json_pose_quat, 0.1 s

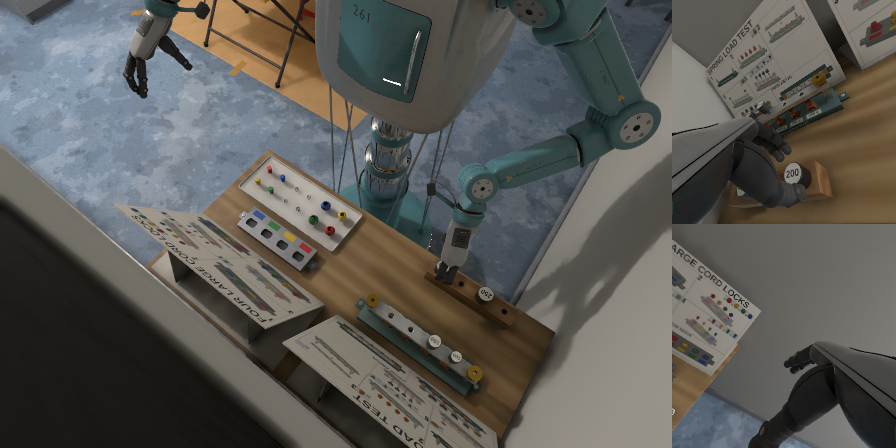R 397 -368 341, 0 0 -100, 99 -17 0, 96, tips 15 -12 123, 21 106 124, 4 106 125. L 284 333 87, 0 0 -100, -90 -43 0, 45, tips 15 -17 125, 24 -77 125, 7 -77 126. Base. Camera 716 365 974, -36 -30 -88, -61 79 -1
{"right": {"position": [0.397, -0.368, 0.341], "rotation": [0.000, 0.765, 0.644, 0.001], "gripper": 0.096, "thumb": [0.015, -0.012, 0.123], "index": [0.021, 0.106, 0.124], "middle": [0.004, 0.106, 0.125]}, "left": {"position": [0.284, 0.333, 0.087], "rotation": [0.000, 0.846, -0.534, 0.001], "gripper": 0.045, "thumb": [0.015, -0.017, 0.125], "index": [0.024, -0.077, 0.125], "middle": [0.007, -0.077, 0.126]}, "base": [0.000, 0.000, 0.000]}

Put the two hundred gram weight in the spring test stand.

{"right": {"rotation": [0.000, 0.764, 0.645, 0.001]}, "left": {"position": [0.284, 0.335, 0.074], "rotation": [0.001, 0.844, -0.536, 0.005]}}
